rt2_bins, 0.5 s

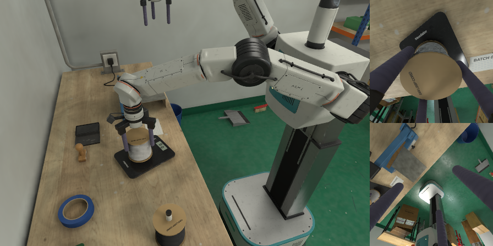R 537 -575 409, 0 0 -100, 0 -100 0, 116. L 740 -27 114, 0 0 -100, 0 -100 0, 98. Camera 767 691 768, -23 -75 -63, -96 29 0

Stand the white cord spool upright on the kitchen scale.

0 128 128 128 128 128 128 0 126 121 121 128 128 128 51
